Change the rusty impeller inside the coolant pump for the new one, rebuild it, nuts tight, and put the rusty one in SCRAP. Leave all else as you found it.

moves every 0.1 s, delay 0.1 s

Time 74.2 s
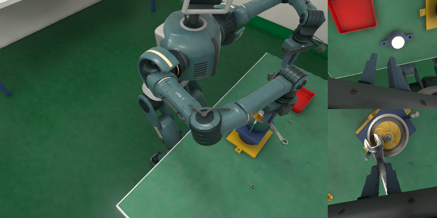C552 R600677377500600500592500540013e533633343 L634670445500600500406500466022e642627519

R530510498499485500500
R519514499499490499500
R507515499500496499500
R501511499
hold
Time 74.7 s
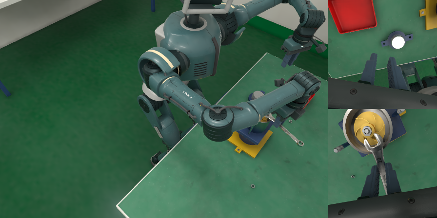C552 R608683376500600500585500553013e539637346 L634670445500600500406500465022e642627519

hold
hold
R499500501
R497500502
R496499503
R496499504
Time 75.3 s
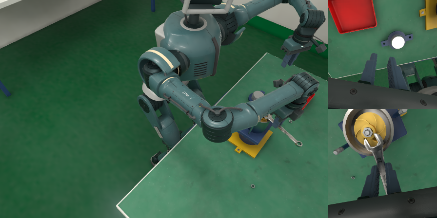C552 R608683377500600500585500553013e539637346 L634670445499600500406500465022e642627519

R496500505
R496500504
R496500504
R495500504
R496499503
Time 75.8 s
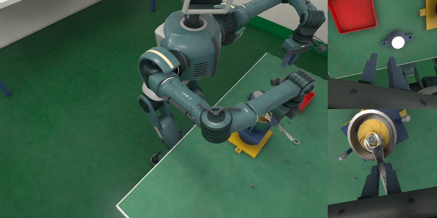C552 R605683379500600500585500553013e538637345 L634670445499600500406500465022e642627519

hold
hold
hold
R502500503500498501500
R505500504500496501500
R507500506500493500500
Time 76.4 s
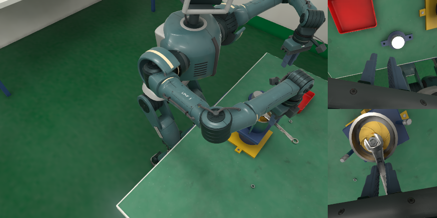C552 R605683380499600499583501555013e539637346 L634670445500600500406500465022e642627519

R508499508501492499500
R509500509501490499500
R509500510501489498500 L501501501
R508499509501492498500
hold
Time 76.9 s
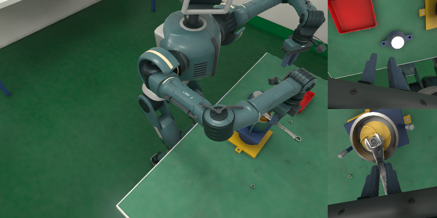C552 R606683380498600498576502565013e541637347 L634670445500600500406500466022e642627519

hold
hold
R508499509502493498500
R509499511502487498500
R509499511502482498500
R508499511502480498500
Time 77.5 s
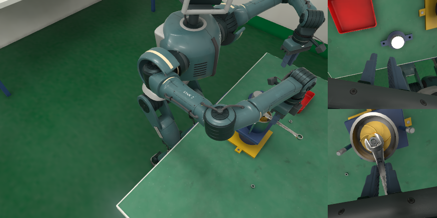C552 R608683382498600498568502573013e542637348 L634670445500600500406500465022e642627519

R507499511502478498500
R506499511502478499500
R504500510501479499500
R503500509501481499500
R502500506501488500500
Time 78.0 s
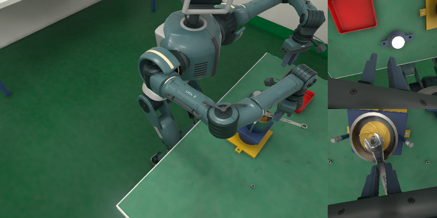C552 R610683386500600499537501593013e544638350 L634671446500600500406500465022e642627519

hold
hold
hold
R500499499500502500500
R500498498500504500500
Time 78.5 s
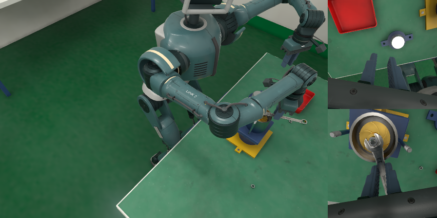C552 R610683387500600500530500595013e545638350 L634671446500600500406500465022e642627519

R506492499
R510486500500503500500
R493481502500508500500
R469482503500516499500
R452487504500522499500
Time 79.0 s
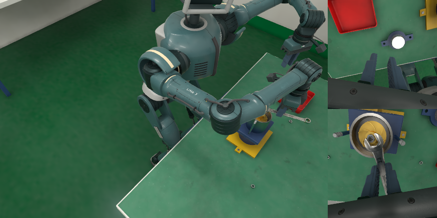C552 R607676387500600500544500590013e542635349 L634671446499600500406499465022e642627519

R447495505500525500500 L498500498
R446500506500526501500 L491501486
R446501506500527501500e465494482 L482502471500499500500
R446500505501529500500e463492484 L473503457500498500500
R447500505501529500500 L469504451500497500500
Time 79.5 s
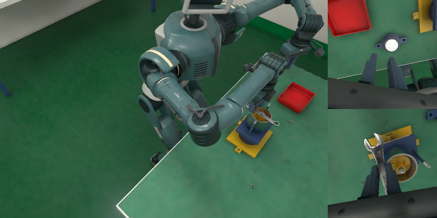C552 R580675390501600500580500561013e524632339 L628671435500600500407500464022e644623508

R448501506501529500500 L467504448500497500500e500481441
R449505506500530501500 L467504448500497500500e495483441
R455515505500530501500 L467504448499497500500e491487441
R463529504501530501500 L467505448499497500500e487491441
R477542502501529501500 L467504448e483494442
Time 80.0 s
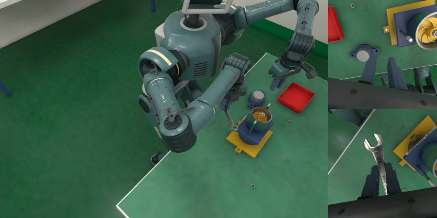C552 R556681393500600500599500512013e508632334 L611673409500600500409500459022e640615477

R490549501500529500500 L468504449500498500500e480497445
R498553500500528500500 L473503457499498501500e480499455
R500553500500527500500 L479503467499498501500
R500554500500525500500 L489502482
R500553500500523499500 L496500493
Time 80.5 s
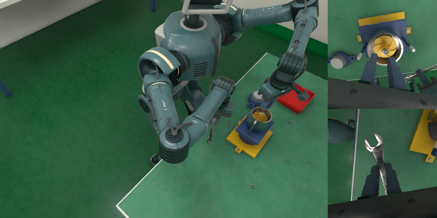C552 R553708393499600500593501464013e509645332 L598675389499600501410500456022e631614456

R500545500500518499500
R500536500500512499500e503520502
R501526500
R500518500500502500500
R500509500
